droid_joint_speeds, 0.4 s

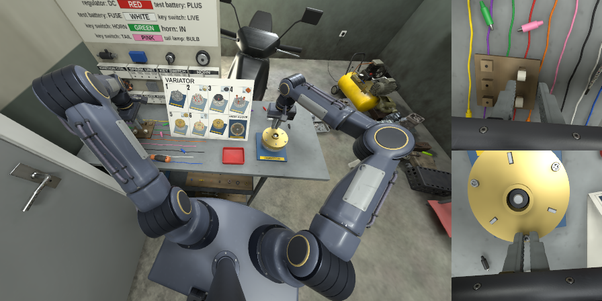R joints 10 64 58 70 -67 87 -139, 571 -70 111, 1 0 -100, -13 99 0, 7. L joints 36 31 -12 74 -8 61 -115, 403 584 92, 0 0 -100, -95 -31 0, 28. Torso joints 528. Base. Head 17 59. Camera 39 21 676, 50 15 -85, 29 -96 0

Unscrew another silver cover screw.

[0.00, 0.00, -0.01, 0.00, 0.00, 0.00, 0.01, 0.82, 0.00, 0.00, 0.00, 0.00, 0.00, 0.00, 0.00, 0.74, 0.000, 0.000, 0.000, 0.000, 0.00, 0.00]
